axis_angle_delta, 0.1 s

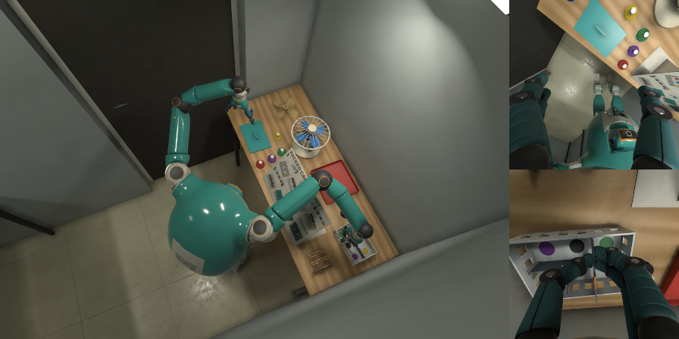R 318 -593 72, 4 5 -100, 51 85 7, 0, tips 0 -8 144, 12 6 146, -12 6 146. L 478 167 348, 0 -1 -100, 0 -100 1, 126, tips 0 75 145, 12 -74 147, -12 -74 147. Base. Camera -226 -357 1681, 34 21 -92, 55 -84 1

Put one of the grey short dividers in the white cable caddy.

right position: 0.0 0.0 -1.2; gripper: 0.0; thumb: 0.0 1.9 -1.1; index: 0.0 -1.5 -0.8; middle: 0.0 -1.6 -0.8
left position: 0.0 0.0 -0.1; rotation: 0.37 0.92 -0.11 0.1
base: 0.0 0.0 0.0
